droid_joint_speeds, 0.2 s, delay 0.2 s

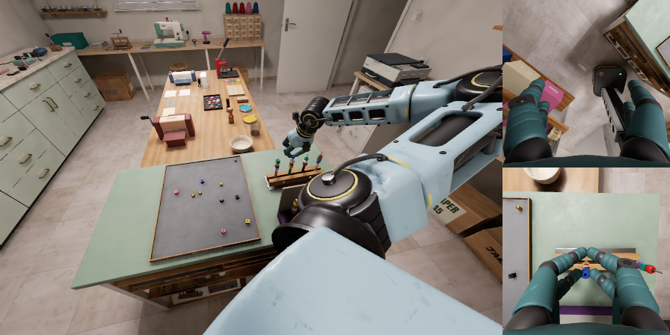R joints 55 129 -80 120 -96 45 -49, 279 -595 162, 28 -25 -93, -66 -76 0, 0, tips 19 -5 131, 19 8 130, -19 12 131, -19 -14 131. L joints 123 71 -96 109 -71 110 -49, 403 318 359, 0 0 -100, 0 -100 0, 112, tips 19 66 131, 19 -66 131, -19 -66 131, -19 66 131. Torso joints 739. Base. Head -54 46. Camera 99 -66 621, 40 -57 -72, -81 -58 0

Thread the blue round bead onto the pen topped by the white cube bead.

[-0.01, -0.02, -0.02, -0.01, -0.03, -0.03, 0.02, 1.00, 0.000, 0.000, 0.000, 0.000, 0.000, 0.000, 0.000, 0.000, 0.000, 0.000, 0.000, 0.000, 0.00, 0.00, 0.00, 0.00, 0.00, 0.00, 0.00, 0.00, 0.000, 0.000, 0.000, 0.000, 0.000, 0.000, 0.000, 0.000, 0.000, 0.000, 0.000, 0.000, 0.000, 0.000, 0.000, 0.00, 0.00, 0.00]
